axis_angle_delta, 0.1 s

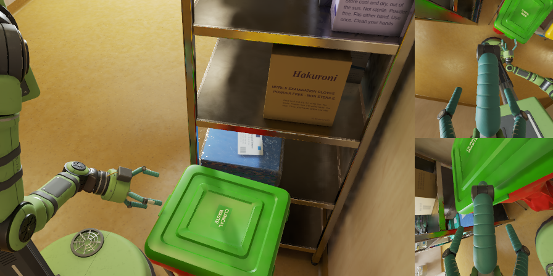R 303 -179 794, 78 -34 -53, -59 -69 -42, 102. L 414 -10 1306, 0 0 -100, 0 -100 0, 102. Camera 85 -790 1638, 39 60 -70, 84 -55 -1

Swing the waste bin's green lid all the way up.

right position: 1.4 -1.0 -0.2; rotation: 0.92 0.19 0.35 0.2
